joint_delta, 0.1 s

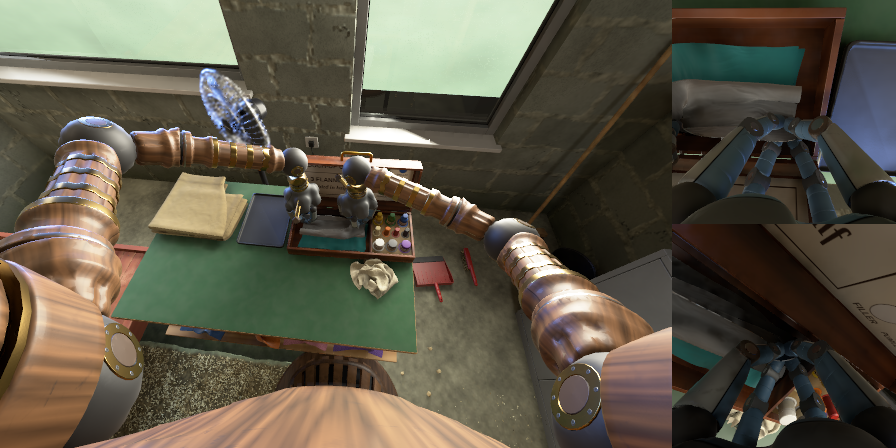R joints 29 52 -90 93 47 -94 162, 644 -39 886, 7 -7 -100, -14 -99 6, 4, tips 0 -10 178, 12 0 179, -1 13 183, -13 2 182. L joints 37 82 -119 97 78 -60 20, 644 150 886, 0 -5 -100, -71 71 -3, 2, tips 0 12 179, 14 3 182, 0 -10 182, -13 0 180. Torso joints 476. Camera 105 4 1707, 53 4 -85, 7 -100 0

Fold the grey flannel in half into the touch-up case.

R500500500500500500501512t500493501i505500499m501505495r494497496 L500500500500500500500517t500505499i505496497m500488497r496500498
